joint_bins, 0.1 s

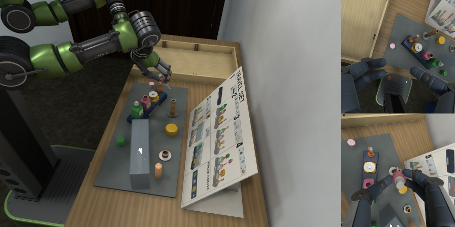R joints -31 20 81 26 -100 40, 558 120 198, 46 27 -85, 88 -26 39, 18, tips 0 -18 145, 12 17 147, -12 17 147. L joints 34 -15 119 57 -98 74, 421 285 204, 41 -11 -91, 21 -95 22, 42, tips 0 30 129, 12 -29 130, -12 -29 130. Torso joints 759. Base. Camera 653 -553 713, -5 69 -72, 99 13 5

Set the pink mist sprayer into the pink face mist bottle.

124 126 132 110 122 102 5 128 128 128 128 128 128 128 128 128 128 128 128 128 128 128 84 128 128 128 128 128 128 128 128 128 128 128 128 128
